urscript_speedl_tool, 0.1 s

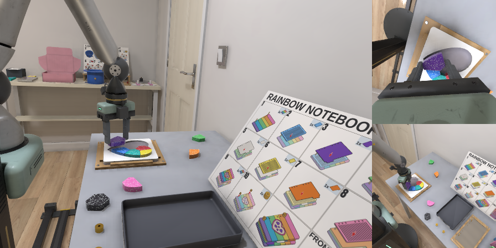R -208 293 739, 0 100 0, 68 0 73, 57. Base. Camera 349, 2 29 96, 100 -8 0

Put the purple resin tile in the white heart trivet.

speedl(in_tool([0.000, 0.000, 0.000, 0.00, 0.00, 0.00]), a=5)
rq_move(136)
set_base([0.000, 0.000, 0.00])
